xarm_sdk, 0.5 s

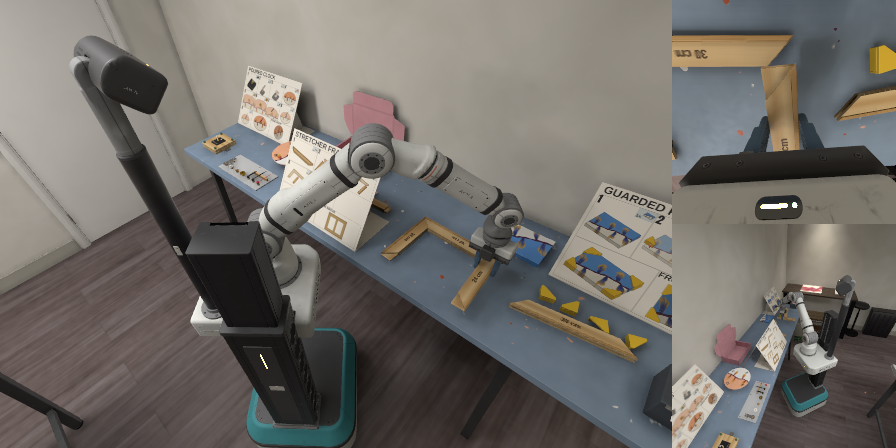R 42 -630 931, 0 0 -100, -63 -78 0, 40. Base. Camera -620 -291 1758, 72 9 -69, 5 -100 -7
arm.set_servo_cartesian([41.8, -629.7, 931.3, 179.9, 0.0, -38.8])
arm.set_gripper_position(307)
base.move(0.0, 0.0, 0.0)

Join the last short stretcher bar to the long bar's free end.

arm.set_servo_cartesian([37.0, -630.3, 904.2, 179.5, 0.0, -42.9])
arm.set_gripper_position(191)
base.move(-0.1, 0.0, 0.0)
